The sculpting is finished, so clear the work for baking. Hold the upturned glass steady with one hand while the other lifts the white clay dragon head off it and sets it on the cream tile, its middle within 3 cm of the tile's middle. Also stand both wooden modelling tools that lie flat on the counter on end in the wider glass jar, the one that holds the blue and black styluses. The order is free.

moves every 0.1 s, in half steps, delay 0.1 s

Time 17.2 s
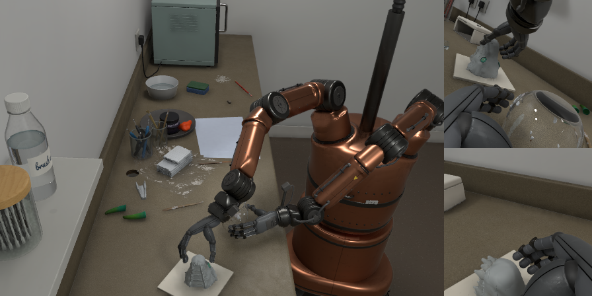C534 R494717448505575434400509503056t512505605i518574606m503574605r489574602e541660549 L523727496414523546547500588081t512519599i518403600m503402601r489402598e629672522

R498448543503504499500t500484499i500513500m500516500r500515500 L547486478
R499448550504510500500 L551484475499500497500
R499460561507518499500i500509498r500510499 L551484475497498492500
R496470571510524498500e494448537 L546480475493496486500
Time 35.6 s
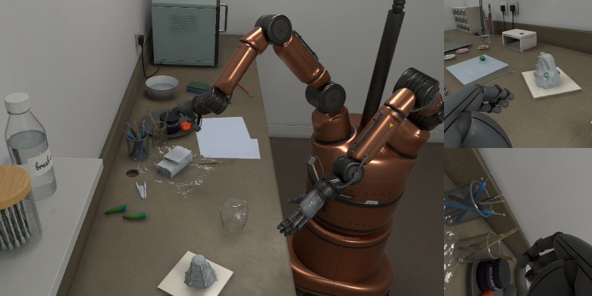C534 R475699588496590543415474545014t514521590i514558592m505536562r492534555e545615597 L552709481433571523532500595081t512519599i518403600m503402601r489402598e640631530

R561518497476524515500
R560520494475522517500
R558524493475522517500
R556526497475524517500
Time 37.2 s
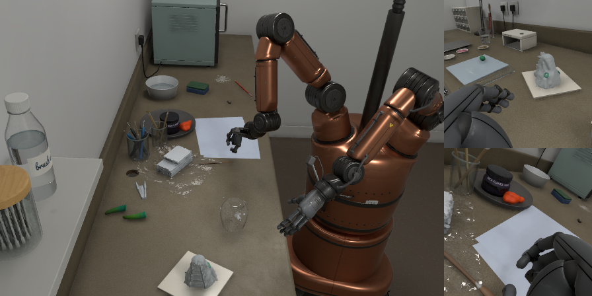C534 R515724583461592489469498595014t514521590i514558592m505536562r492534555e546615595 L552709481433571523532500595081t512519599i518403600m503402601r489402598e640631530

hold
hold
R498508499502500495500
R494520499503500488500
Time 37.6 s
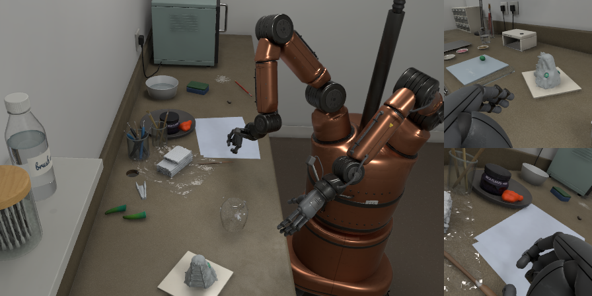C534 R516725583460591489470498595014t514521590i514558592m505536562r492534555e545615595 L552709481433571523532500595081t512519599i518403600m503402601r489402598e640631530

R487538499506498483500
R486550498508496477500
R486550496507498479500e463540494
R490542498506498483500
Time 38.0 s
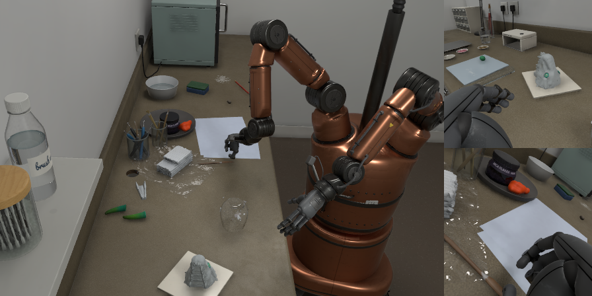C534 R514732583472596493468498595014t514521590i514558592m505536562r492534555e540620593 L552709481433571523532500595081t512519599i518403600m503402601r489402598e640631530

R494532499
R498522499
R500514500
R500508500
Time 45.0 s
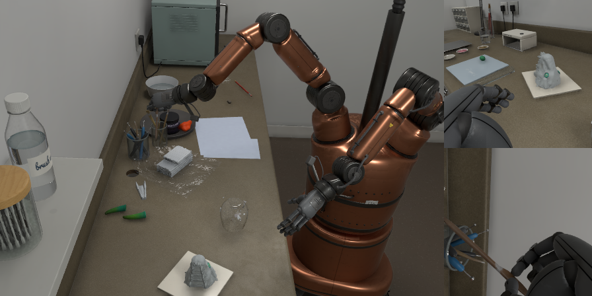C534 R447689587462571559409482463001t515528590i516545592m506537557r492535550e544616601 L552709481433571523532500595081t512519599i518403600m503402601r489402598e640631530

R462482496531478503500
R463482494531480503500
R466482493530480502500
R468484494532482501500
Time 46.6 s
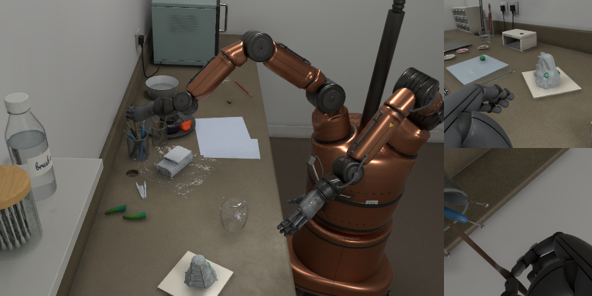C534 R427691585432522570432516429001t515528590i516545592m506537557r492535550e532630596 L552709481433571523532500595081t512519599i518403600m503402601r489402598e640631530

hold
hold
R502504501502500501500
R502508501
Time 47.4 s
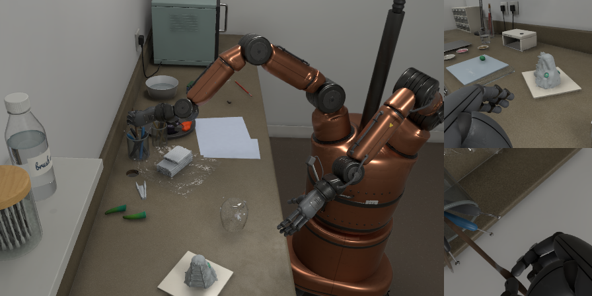C534 R428695585433519572430516430001t515528590i516545592m506537557r492535550e531632595 L552709481433571523532500595081t512519599i518403600m503402601r489402598e640631530

R502526501
R500526500
R500526500503500497500
R500524500
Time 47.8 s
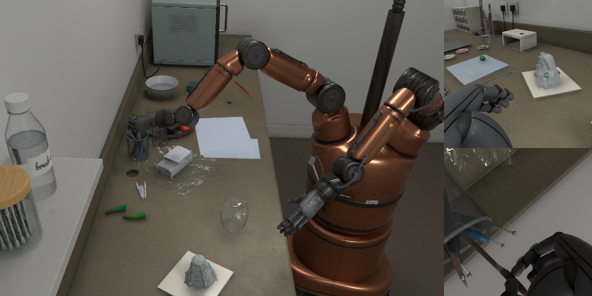C534 R428701585433518572429516431001t515528590i516545592m506537557r492535550e529635594 L552709481433571523532500595081t512519599i518403600m503402601r489402598e640631530

R500524500502500496500
R500524500502500495500
R500524500504500495500
R502522501504500495500
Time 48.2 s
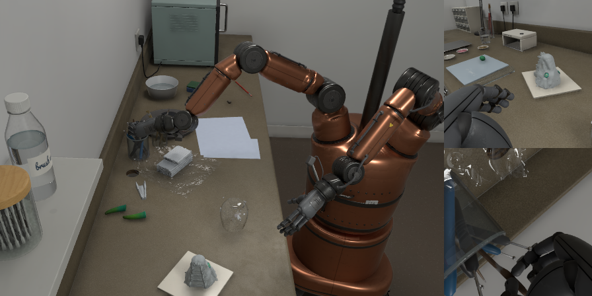C534 R428706585434519573430520431001t515528590i516545592m506537557r492535550e527638593 L552709481433571523532500595081t512519599i518403600m503402601r489402598e640631530

R502520501
R500516500502500496500
R500512500502500496500
R500508500
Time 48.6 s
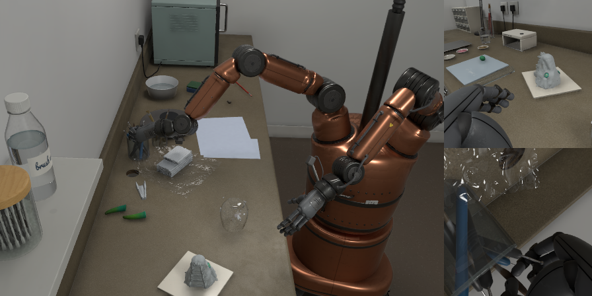C534 R428711585435519573431524432001t515528590i516545592m506537557r492535550e526641592 L552709481433571523532500595081t512519599i518403600m503402601r489402598e640631530

R500502500501500498500
hold
hold
hold
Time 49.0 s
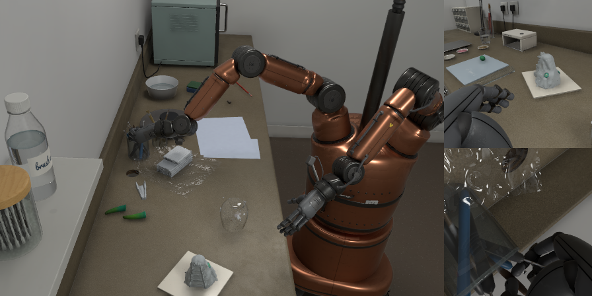C534 R428711585435519573431525432001t515528590i516545592m506537557r492535550e526641592 L552709481433571523532500595081t512519599i518403600m503402601r489402598e640631530

Rt500501500i500498499
Rt499500500i500499500
Rt500498500i500502500
Rt500496500i500504500
Rt500497500i499506500
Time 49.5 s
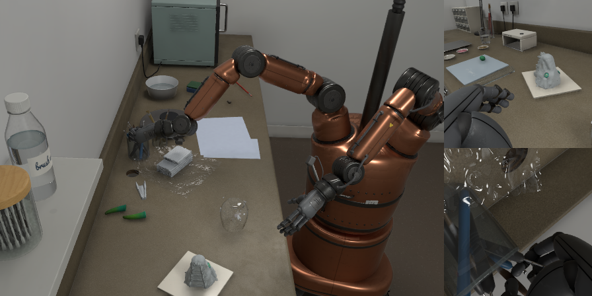C534 R428711585435519573431525432002t514527590i516546592m506537557r492535550e526641592 L552709481433571523532500595081t512519599i518403600m503402601r489402598e640631530

Rt500501500i499505500m500500503r500499503
Rt500502500m500499504r500499504
Rm500500504r500499504
Rm500500503r500500503
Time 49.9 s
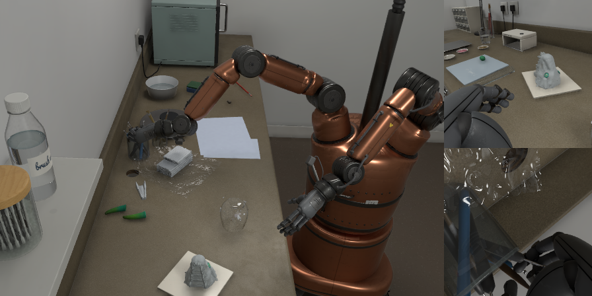C534 R428711585435519573431524432005t514526590i515552592m506536560r492534553e526641592 L552709481433571523532500595081t512519599i518403600m503402601r489402598e640631530

R502500501
hold
hold
hold
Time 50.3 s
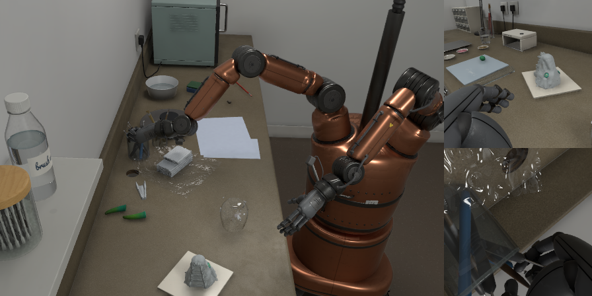C534 R428711585435519573431525432005t514527590i515552592m506537562r492534555e526641592 L552709481433571523532500595081t512519599i518403600m503402601r489402598e640631530

R500490500e500498509
R500480500
R503466499
R507454499t500494500i500506499
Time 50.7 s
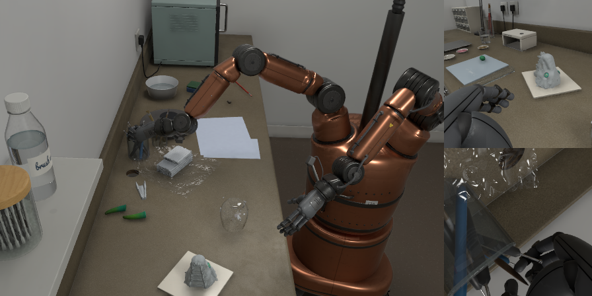C534 R428707585435519573431524432005t514527590i515552592m506537562r492534555e527639593 L552709481433571523532500595081t512519599i518403600m503402601r489402598e640631530

R522446499t499485501i498516499
R541446501t498485501
R561448506
R573454509
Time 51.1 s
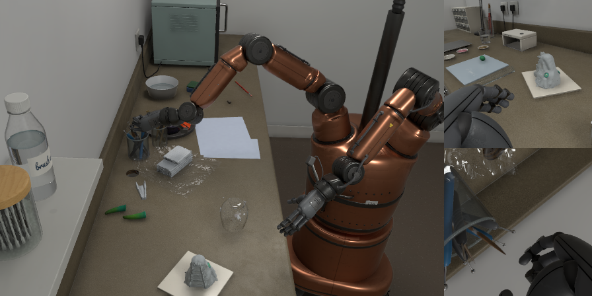C534 R434697585435519573431524432025t513513591i513566591m506537562r492534555e532631595 L552709481433571523532500595081t512519599i518403600m503402601r489402598e640631530

R563466507
R540480503
R519492502
hold
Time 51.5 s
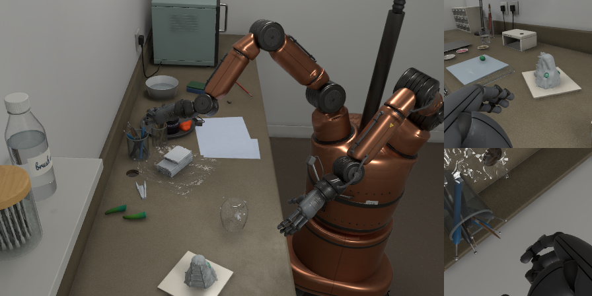C534 R446691586435519573431524432029t512511591i513568591m506537562r492534555e540620597 L552709481433571523532500595081t512519599i518403600m503402601r489402598e640631530

hold
hold
hold
hold
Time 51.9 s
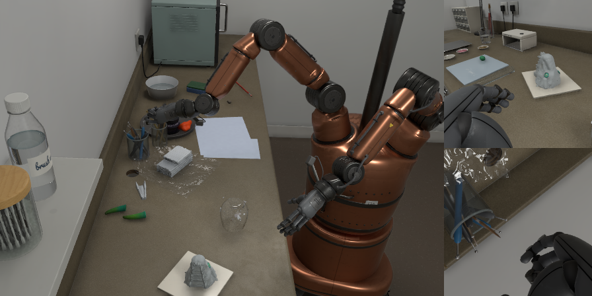C534 R446691586435519573431524432029t512511591i513568591m506537562r492534555e540620597 L552709481433571523532500595081t512519599i518403600m503402601r489402598e640631530

hold
hold
hold
hold
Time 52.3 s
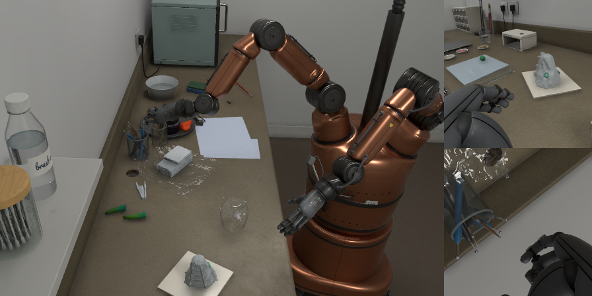C534 R446691586435519573431525432029t512511591i513568591m506537562r492534555e540620597 L552709481433571523532500595081t512519599i518403600m503402601r489402598e640631530

done
